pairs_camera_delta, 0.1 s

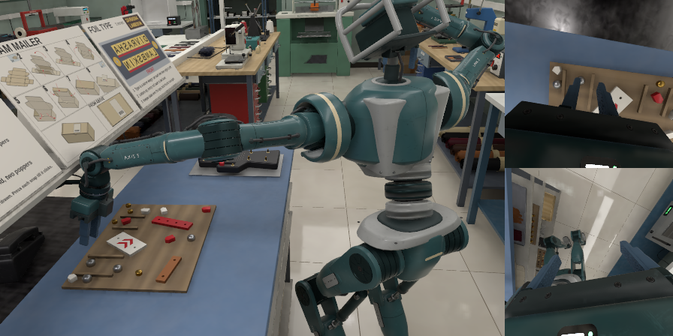R 524 -360 1464, 4 90 43, 90 -22 38, 110. L -405 169 1016, -24 90 37, 19 -33 92, 31. Base. Camera 646, -5 -90 -43

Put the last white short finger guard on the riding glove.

L: position x=-20 y=+24 z=-43 rotation rx=+2.0 ry=-8.8 rz=-1.5 | base forward=+0 left=+0 turn_left=+0.0
